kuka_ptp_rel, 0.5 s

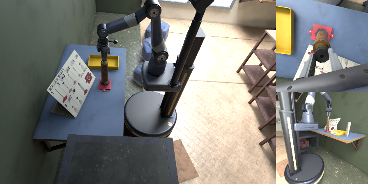R joints -6 24 88 1 69 160, 477 45 1013, -1 1 -100, -43 90 1, 32. Torso joints 487. Base. Camera 402 1119 1938, -13 -63 -77, -99 7 11

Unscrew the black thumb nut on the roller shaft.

PTP_REL {A1 -0.20, A2 0.16, A3 -0.40, A4 -0.38, A5 0.73, A6 -37.28}
GRIP(0.0)
